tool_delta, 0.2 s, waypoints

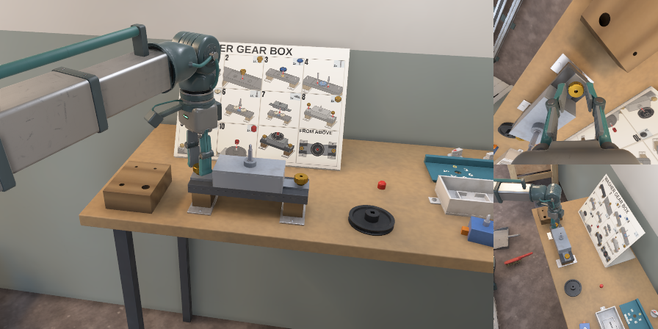R -89 417 782, 0 100 0, -60 0 80, 33. Camera 507, 1 47 88, 100 -2 0

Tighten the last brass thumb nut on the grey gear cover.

R500500500500500425500
